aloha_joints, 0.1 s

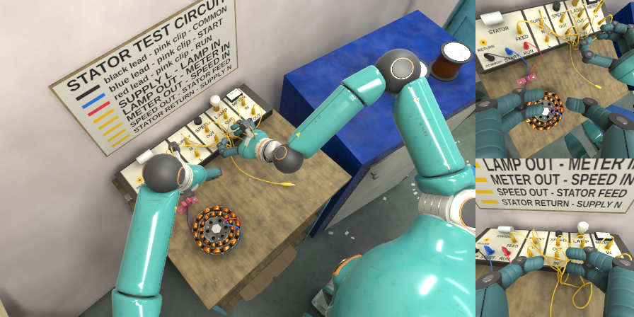R joints 143 55 -114 118 41 -67 -159, 630 -87 143, 87 1 -49, 2 -100 3, 29, tips 0 -24 129, 12 23 131, -12 23 131. L joints 123 62 -67 89 -71 84 -62, 562 82 201, 14 -34 -93, -53 -82 22, 29, tips 0 24 130, 12 -23 131, -12 -22 131. Torso joints 386. Base. Camera 253 241 942, 34 -32 -88, -73 -68 -3
[2.152, 1.078, -1.176, 1.554, -1.240, 1.469, -1.087, 0.23, 0.000, 0.024, 0.130, 0.012, -0.023, 0.131, -0.012, -0.022, 0.131, 2.494, 0.967, -1.988, 2.059, 0.717, -1.172, -2.773, 0.23, 0.000, -0.024, 0.129, 0.012, 0.023, 0.131, -0.012, 0.023, 0.131, 0.386, 0.000, 0.000, 0.000]

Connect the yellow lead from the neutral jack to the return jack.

[2.204, 0.993, -1.206, 1.594, -1.238, 1.463, -0.853, 0.23, 0.000, 0.023, 0.130, 0.012, -0.023, 0.131, -0.012, -0.022, 0.131, 2.517, 1.096, -2.026, 2.138, 0.727, -1.184, -2.789, 0.24, 0.000, -0.024, 0.130, 0.012, 0.023, 0.131, -0.012, 0.023, 0.131, 0.386, 0.000, 0.000, 0.000]
